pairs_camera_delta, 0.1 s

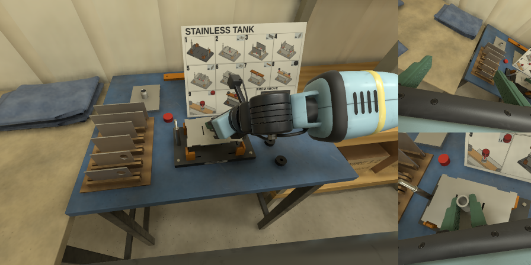R 40 -28 505, -43 3 90, 79 -46 39, 18. L -401 67 19, -23 -21 95, 92 -37 14, 110. Base. Head -5 50. Camera 464, 0 -64 -77

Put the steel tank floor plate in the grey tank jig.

R: position x=+0 y=+6 z=+5 rotation rx=+0.1 ry=+0.0 rz=+0.1 grip=-18 | L: position x=+0 y=+0 z=+0 | base forward=+0 left=+0 turn_left=+0.0
